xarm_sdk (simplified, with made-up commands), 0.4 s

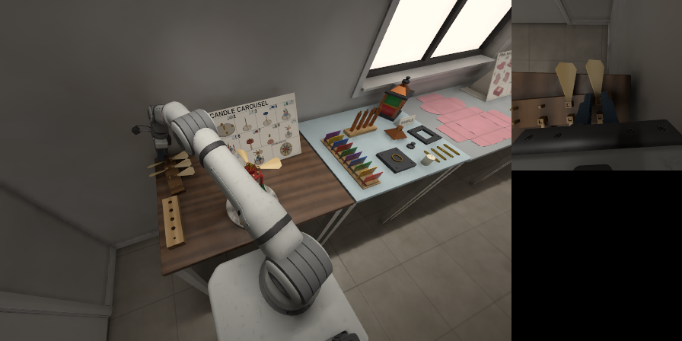R 737 323 66, -4 33 -94, 99 11 0, 15. Base. Camera -5 123 728, 59 -22 -78, -36 -93 0
arm.set_servo_cartesian([737.1, 322.5, 65.9, -179.8, -19.4, 96.1])
arm.set_gripper_position(116)
base.move(0.0, 0.0, 0.0)

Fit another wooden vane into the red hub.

arm.set_servo_cartesian([738.4, 323.1, 53.7, -179.8, -19.4, 96.6])
arm.set_gripper_position(186)
base.move(-0.4, 0.0, 0.0)
